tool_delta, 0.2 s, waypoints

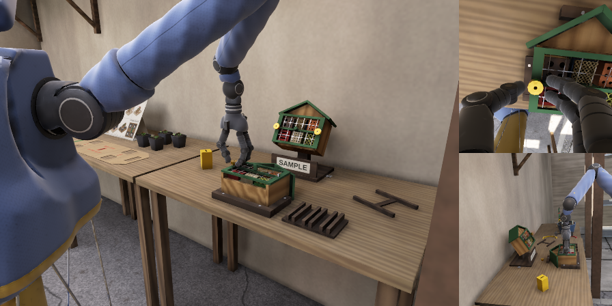R 14 346 1092, 1 100 1, 80 0 -60, 34, tips 0 -29 176, 15 28 178, -15 28 178. Base. Camera 480, 0 28 96, 100 1 0

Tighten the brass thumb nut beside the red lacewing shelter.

R500499500500500452500t500500500i500500500m500500499 B500500500
